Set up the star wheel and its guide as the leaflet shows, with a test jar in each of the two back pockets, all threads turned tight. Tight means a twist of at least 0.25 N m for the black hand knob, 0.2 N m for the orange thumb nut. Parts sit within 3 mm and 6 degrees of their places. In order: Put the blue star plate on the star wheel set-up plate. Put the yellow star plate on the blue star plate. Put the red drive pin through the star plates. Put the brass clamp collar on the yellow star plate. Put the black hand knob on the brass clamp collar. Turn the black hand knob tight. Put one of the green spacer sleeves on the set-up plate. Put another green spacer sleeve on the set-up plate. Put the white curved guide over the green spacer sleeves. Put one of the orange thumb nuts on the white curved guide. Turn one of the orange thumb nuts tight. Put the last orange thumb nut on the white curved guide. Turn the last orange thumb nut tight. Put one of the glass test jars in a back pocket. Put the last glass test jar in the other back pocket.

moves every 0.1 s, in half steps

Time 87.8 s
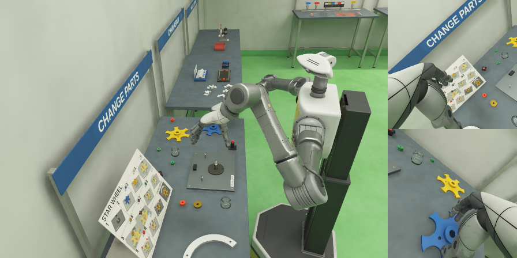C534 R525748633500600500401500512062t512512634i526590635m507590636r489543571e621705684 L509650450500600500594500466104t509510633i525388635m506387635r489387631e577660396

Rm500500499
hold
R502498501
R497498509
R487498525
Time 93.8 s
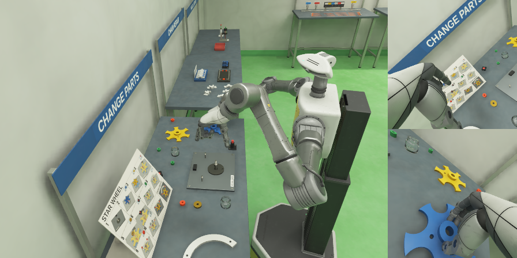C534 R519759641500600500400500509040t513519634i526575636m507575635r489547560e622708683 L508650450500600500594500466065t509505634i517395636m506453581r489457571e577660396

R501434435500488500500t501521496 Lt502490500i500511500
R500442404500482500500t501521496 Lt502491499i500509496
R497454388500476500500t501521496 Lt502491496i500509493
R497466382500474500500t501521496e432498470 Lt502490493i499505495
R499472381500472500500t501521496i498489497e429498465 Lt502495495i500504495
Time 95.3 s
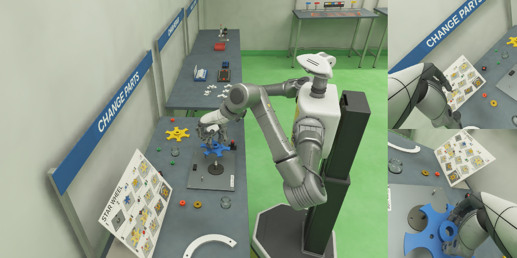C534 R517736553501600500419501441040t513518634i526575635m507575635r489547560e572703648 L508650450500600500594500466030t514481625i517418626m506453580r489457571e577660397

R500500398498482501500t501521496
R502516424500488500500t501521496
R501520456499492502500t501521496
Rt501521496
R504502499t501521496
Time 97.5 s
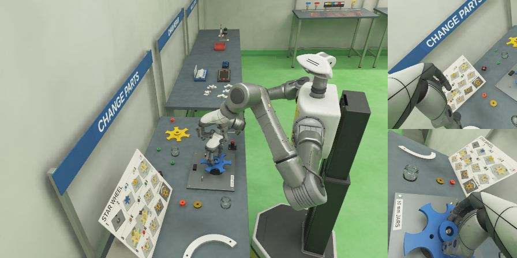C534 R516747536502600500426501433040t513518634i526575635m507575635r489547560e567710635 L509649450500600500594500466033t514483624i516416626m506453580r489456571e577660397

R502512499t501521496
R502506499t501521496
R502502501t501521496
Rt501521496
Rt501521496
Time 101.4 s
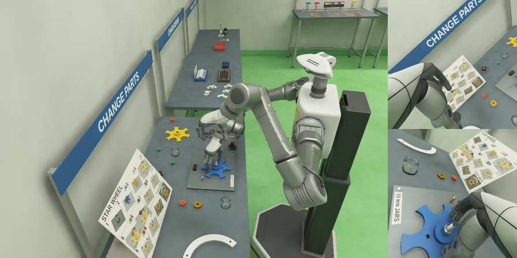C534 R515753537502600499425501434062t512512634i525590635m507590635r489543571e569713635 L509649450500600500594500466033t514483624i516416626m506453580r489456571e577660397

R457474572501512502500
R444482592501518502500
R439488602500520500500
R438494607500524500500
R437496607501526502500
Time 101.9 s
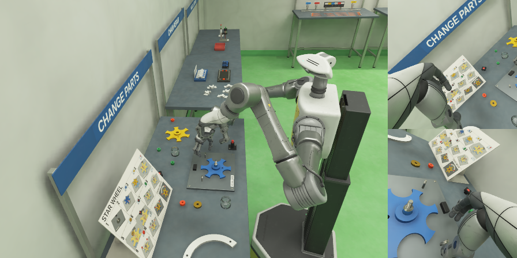C534 R501749560502600499416501446062t512512634i525590635m507590635r489543571e573708647 L509649450500600500594500466033t514483624i516416626m506453580r489456571e577660397

R436498605501528502500
R436496605501528502500
R438496605501530502500e505484517 L504498501
R438496605501530502500
R436496605502528501500
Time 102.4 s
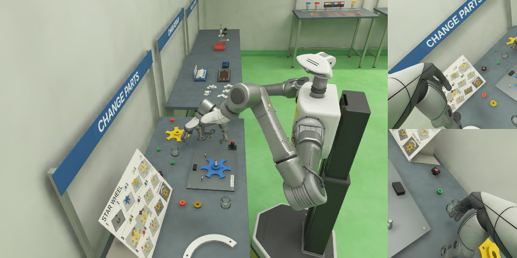C534 R484748588501600499405501470062t512512634i525590635m507590635r489543571e576704653 L509649450500600500594500466033t514483624i516416626m506453580r489456571e577660396

R436498605502528501500
R436496605501526502500
R438496605501524502500
R439496602502522501500
R440496598503520503500
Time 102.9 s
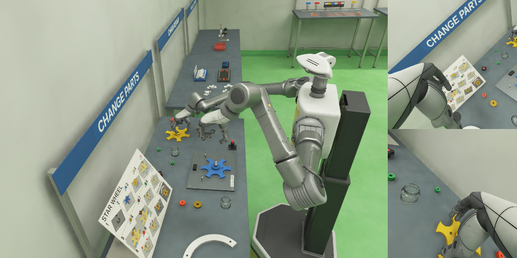C534 R467748615501600499400501492062t512512634i525590635m507590635r489543571e574701652 L509649450500600500594500466033t514483624i516416626m506453580r489456571e577660396

R450498582501516504500e474480477
R461496564501510502500
R481496535
hold
R502498501
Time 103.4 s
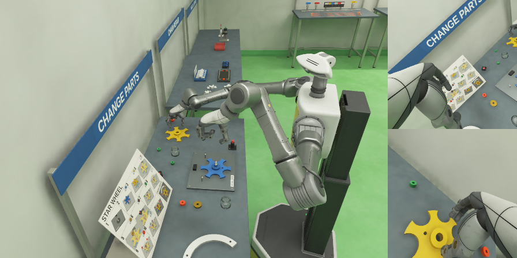C534 R458748629501600499400501500062t512512634i525590635m507590635r489543571e570697649 L509649450500600500594500466033t514483624i516416626m506453580r489456571e577661396

hold
hold
R504518499
R504536499
R504546501
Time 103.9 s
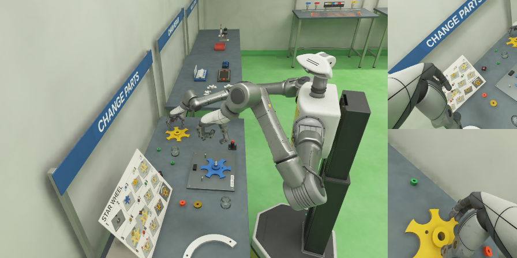C534 R458752629500600500400500500062t512512634i525590635m507590635r489543571e571699648 L509649450500600500594500466033t514483624i516416626m506453580r489456571e577660396

R502544501
R504538499
R504530501
R502520501
R504516501
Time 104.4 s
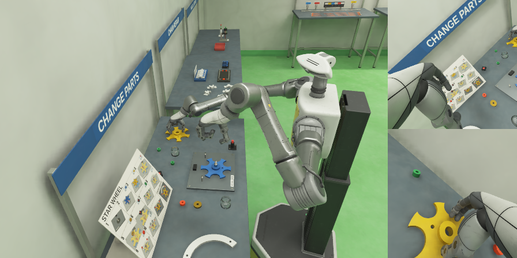C534 R458761629500600500400500500062t512512634i525590635m507590635r489543571e571704645 L509649450500600500594500466033t514483624i516416626m506453580r489456571e577660396

R504508501
hold
R502502501500502500500
hold
hold
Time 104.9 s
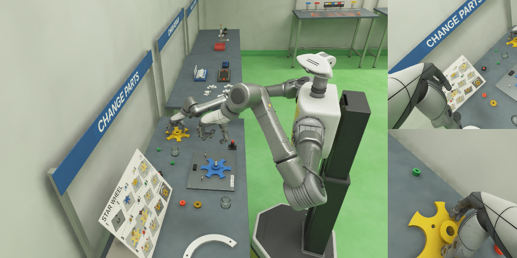C534 R458762629500600500400500500062t512512634i525590635m507590635r489543571e571705645 L509649450500600500594500466033t514483624i516416626m506453580r489456571e577660396

R504500501
R504498501t500502500i500498500m500498500
Rt501505500i500495500m500495500
hold
Rt501504500i500495500m500495500
Rt501504500i500495500m500495500
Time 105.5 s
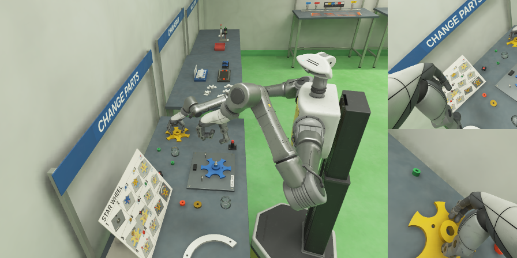C534 R458762629500600500400500500053t513516634i525585635m507586635r489543571e571705645 L509649450500600500594500466033t514483624i516416626m506453580r489456571e577660396

Rt501504500i500495500m500495500
Ri500495500m500495500
Rt500499500i500495500m500495500
Ri500495500m500495500
Ri500495500m500495500
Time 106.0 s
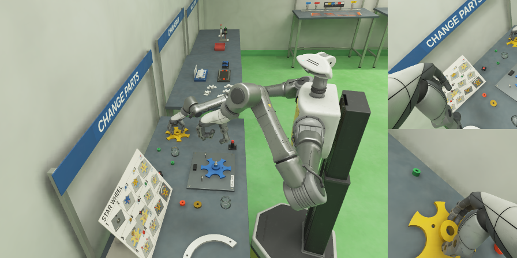C534 R458762629500600500400500501045t513517634i525578635m507578635r489543571e571705645 L509649450500600500594500466033t514483624i516416626m506453580r489456571e577660396

Ri500495500m500501500
Ri500495500
Rt500505500i500499500m500498500
Rt501513499i499495499m500493499r500500498
Rt502521497i499492498m499490498r500500497
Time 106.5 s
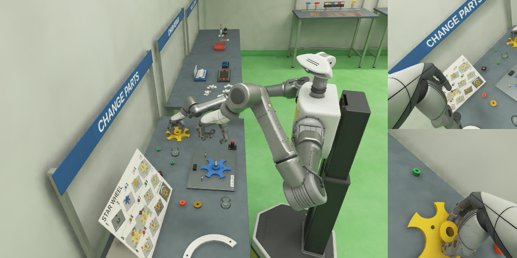C534 R458762629500600500400500501042t513517634i526575636m507576635r489543571e571705645 L509649450500600500594500466033t514483624i516416626m506453580r489456571e577660396

Rt502522496i499490497m499491497r500500497
Rt502523496i499488497m499489497r500500497
Rt502522496r500500497
Rt501522496r500500497
Rt501522495r500500497
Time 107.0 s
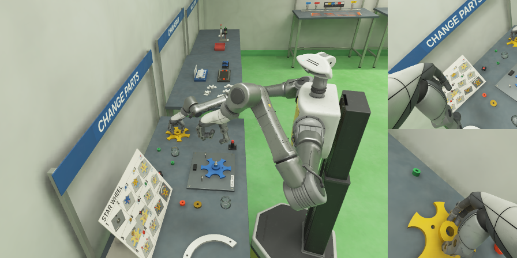C534 R458762629500600500400500500040t513518634i526574635m506575635r489543565e571705645 L509649450500600500594500466033t514483624i516416626m506453580r489456571e577660396

Rt501522495r500501497
R504494501500498500500t501522495r500501497
R507474496500496500500t501522496
R512448484500492500500t501522496r500501498
R530434455500484500500t501522495
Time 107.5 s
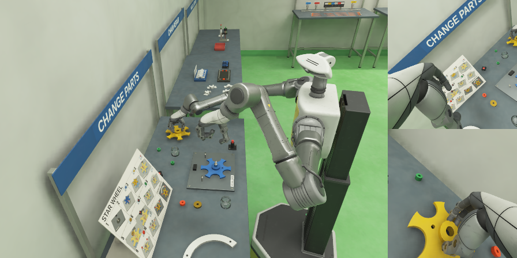C534 R460756626500600500400500496040t513519634i526575635m506575636r489545561e571703647 L509649450500600500594500466033t514483624i516416626m506453580r489456571e577660396

R549436429500476500500t501522495r500501499e514476533
R562448408500468500500t501522495r500502499
R568460400498462501500t501522496
R570470395498458499500t501522496m500489496
R570474393499456498500t501522496
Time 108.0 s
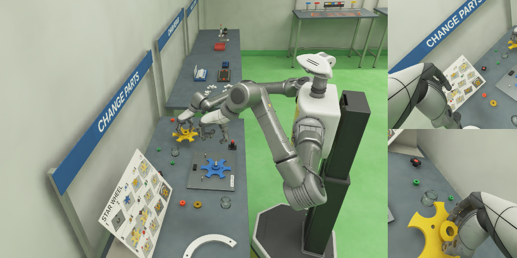C534 R475745602499600500406499466040t513519634i526575635m506575635r489547560e576700655 L509649450500600500594500466033t514483624i516416626m506453580r489456571e577660396

R571478390499454498500t501522496
R571478390499452498500t501522496e492486494
R572478392498450499500t501522496
R570476393498450499500t501522496
R571478390499450498500t501522496
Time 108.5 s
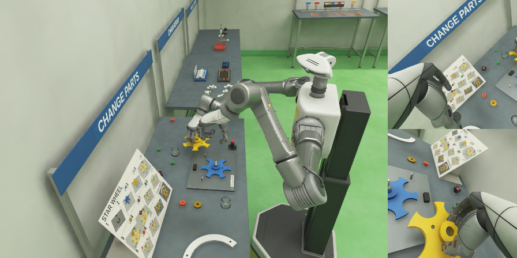C534 R493740574499600501429500430040t513518634i526574635m507575635r489547560e574697654 L509649450500600500594500466033t514483624i516416626m506453580r489456571e577660396

R569478391499452498500t501522496
R570478393498456499500t501522496
R572478392498458499500t501522496
R572484392499462498500t501522496
R569492397499466498500t500522496
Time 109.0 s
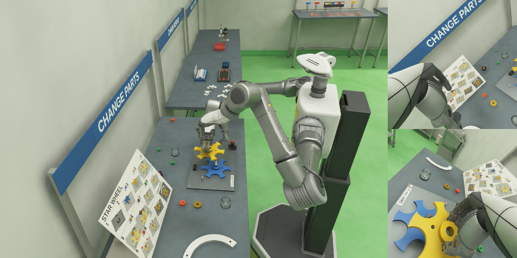C534 R510736546500600501459501409040t513518634i526574635m507575635r489547560e567695644 L509649450500600500594500466033t514483624i516416626m506453580r489456571e577660396

R554508417500476500500t500522496
R539520442498484501500t500522496
R523518472498492499500t500522496
Rt500522496
Rt500522496
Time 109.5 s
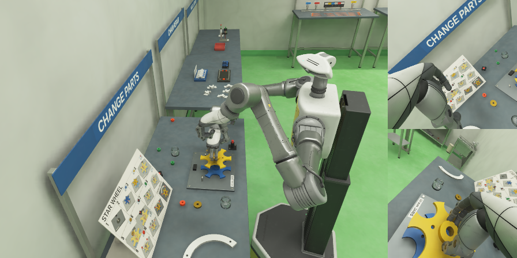C534 R517739535500600500469500405040t513518634i526574635m507575635r489547560e564698637 L509649450500600500594500466033t514483624i516416626m506453580r489456571e577660397

Rt500522496m500490497
R502500501t500522496
R502510499501500502500t500522496
R502522501t500522495
R502528501t500522495
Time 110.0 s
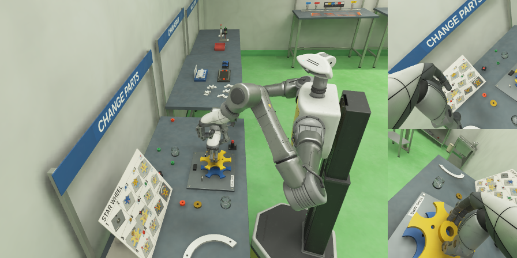C534 R517742535500600500469500405040t513518634i526574635m507575635r489547560e565700637 L509649450500600500594500466033t514483624i516416626m506453580r489456571e577660396

R503528503499500502500t500522495
R502522501t500522496
R504518501t500522496
R502514501t500522496
R502512501t500522496
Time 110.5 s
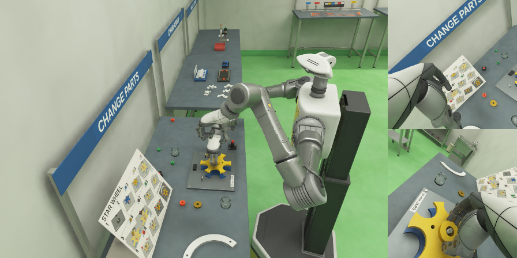C534 R517748535499600500469499405040t513518634i526574635m507575636r489547560e566704637 L509649450500600500594500466033t514483624i516416626m506453580r489456571e577660396

R502506501t500522496
Rt500522496i498488497
Rt500522496
Rt500522496
R502498501t500522496m500489496
R502504501t500522496
R502512501t500522496
